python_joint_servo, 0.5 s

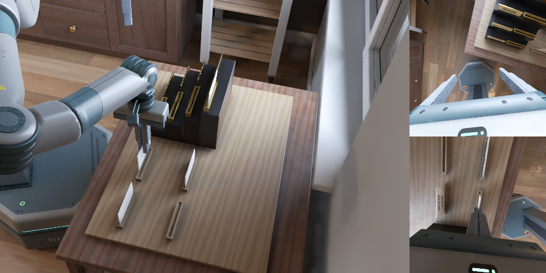R joints 66 86 -83 132 -103 78 -18, 377 -448 94, 0 0 -100, -91 42 0, 1. L joints 110 6 -95 122 -74 77 -66, 375 -65 276, 0 0 -100, 0 -100 0, 128. Torso joints 659. Camera 342 -1225 1047, 16 63 -76, 98 -19 5
right.servo_j([1.147, 1.500, -1.457, 2.300, -1.805, 1.364, -0.319])
right.gripper.move(0.001)
left.servo_j([1.923, 0.107, -1.656, 2.132, -1.294, 1.350, -1.161])
left.gripper.move(0.128)
torso.move(0.659)

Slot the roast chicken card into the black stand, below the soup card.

right.servo_j([1.422, 1.254, -1.429, 2.226, -1.624, 1.673, -0.175])
right.gripper.move(0.000)
left.servo_j([1.927, 0.107, -1.655, 2.131, -1.290, 1.349, -1.162])
torso.move(0.658)
